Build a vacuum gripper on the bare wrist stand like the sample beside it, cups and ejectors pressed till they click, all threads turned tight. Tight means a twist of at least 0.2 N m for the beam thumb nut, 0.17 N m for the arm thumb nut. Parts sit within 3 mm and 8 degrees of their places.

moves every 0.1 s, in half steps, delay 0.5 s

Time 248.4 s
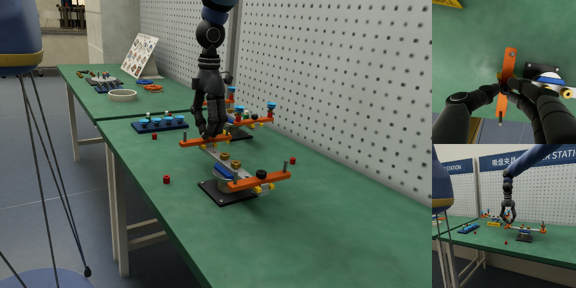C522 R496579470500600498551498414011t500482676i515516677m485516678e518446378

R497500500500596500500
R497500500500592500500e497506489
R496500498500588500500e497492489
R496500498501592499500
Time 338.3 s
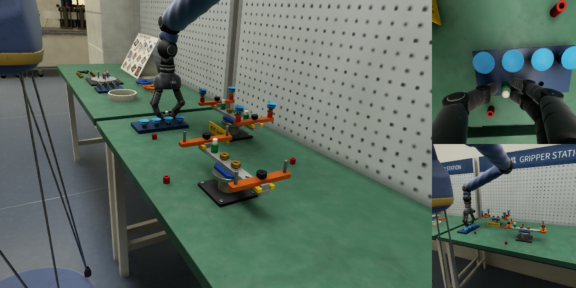C522 R454602572500600500408500460025t500476677i515523678m485523678e506471489

Rt500502499i500499499m500498499
Rt500504498i500497498m500497498
Rt500507496i500495497m500495497
Rt500508497i500494498m500494498
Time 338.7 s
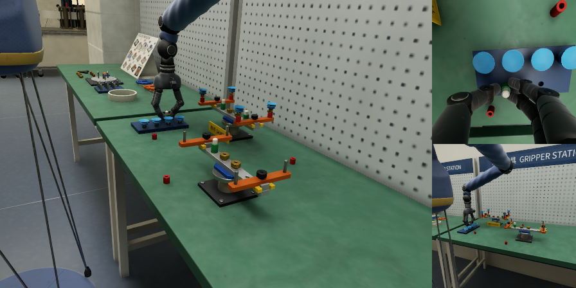C522 R454602572500600500408500460011t500482677i515517678m485515679e506471489

Rm500494498
hold
hold
R499474499
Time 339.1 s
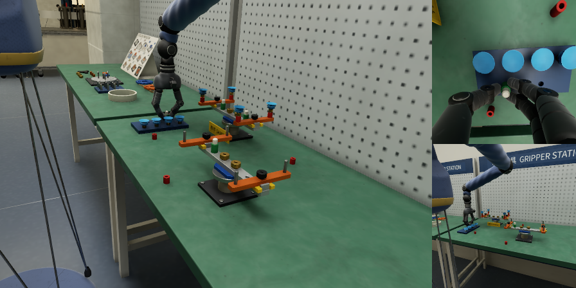C522 R454602572500600500408500460008t500484677i515516678m485514678e506471489

R502448490e507464493
R514436468
R524438441
R539450413499498501500
R548464396
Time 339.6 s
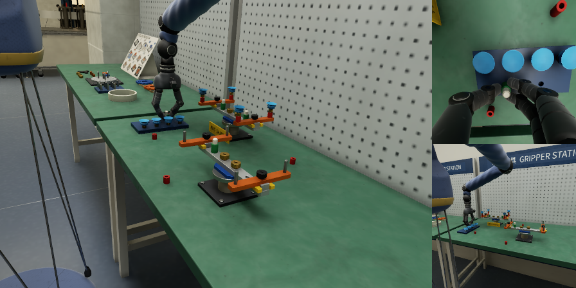C522 R454602572500600500408500460007t500484676i515515678m485513678e506471489

R549472389497496500500e542472391
R551474388
R551472391e533472378
R549474389499498501500e526472373
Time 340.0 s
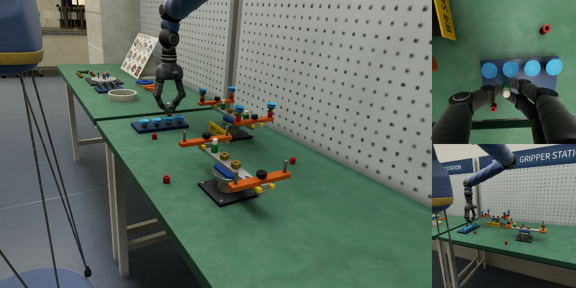C522 R457590565500600501408501460007t500484676i515515678m485513678e511461481

R549472389499496501500e519470372
R549472389497496500500e513474372
R552472390e506478367
R549472389499498499500e499478360
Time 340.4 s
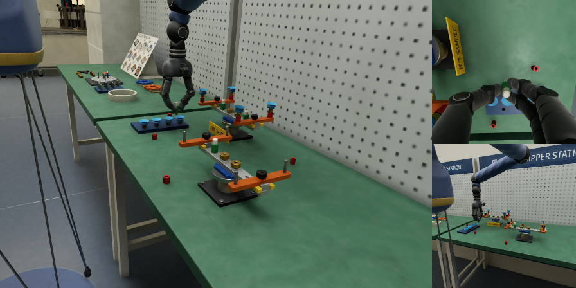C522 R468583541501600500409501458007t500484676i515515678m485513678e520455457

R549472389500496500500e489478361
R551470391
R549474389497498500500
R551474391497498500500
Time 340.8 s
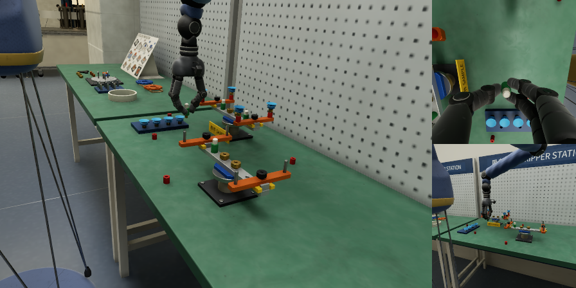C522 R480577517500600500410500456007t500484676i515515678m485513678e524448429

R552480390497496500500e461492363
R552488387e455494372
R549494387499498499500e448506373
R551498388499496499500e444512377
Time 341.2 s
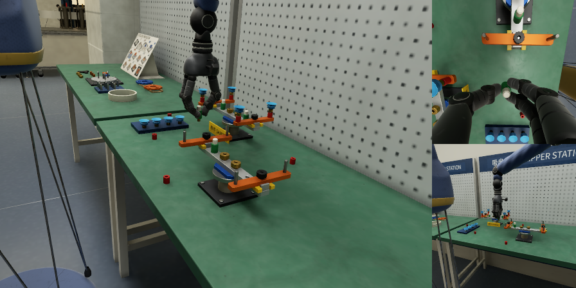C522 R492571492500600501411501454007t500484676i515515678m485513678e522443397

R549508387e442518390
R551510391499498499500e440516397
R548512396499498499500
R540510406
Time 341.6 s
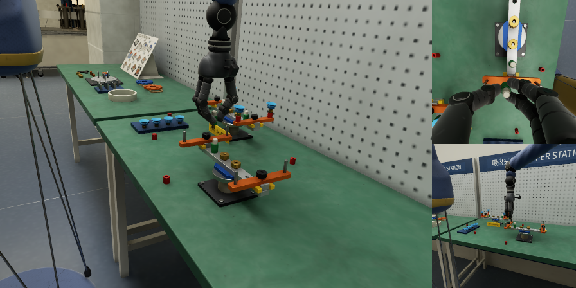C522 R503568467500600500412500452007t500484676i515515678m485513678e514442368

R532508426497498500500
R524506447
R513510473
R502512493
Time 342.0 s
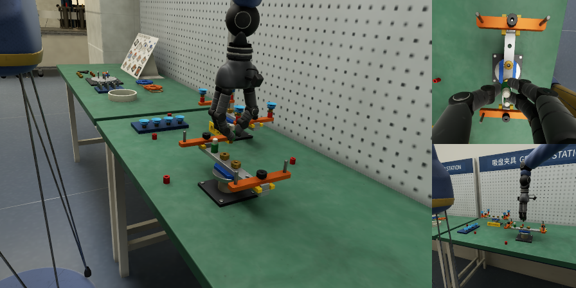C522 R515569442500600501413500450007t500484676i515515678m485513678e501445343

R497510503
R497506503
R497502500
R497500500
